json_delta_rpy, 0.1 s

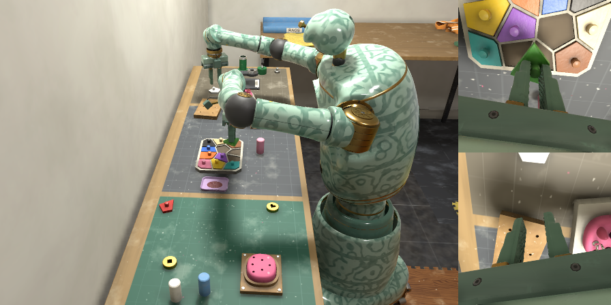R 588 -505 91, 0 0 -100, -93 -38 0, 25. L 484 -33 82, 1 1 -100, -12 -99 -1, 13. Camera 402 1235 847, 6 -84 -55, -100 -7 -1

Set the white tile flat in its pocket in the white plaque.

{"right": {"position": {"x": 3.2, "y": -22.2, "z": -7.5}}, "left": {"position": {"x": -1.6, "y": -1.7, "z": -5.0}, "rotation": {"roll": -0.1, "pitch": 0.1, "yaw": 3.1}, "grip": 0.00}}
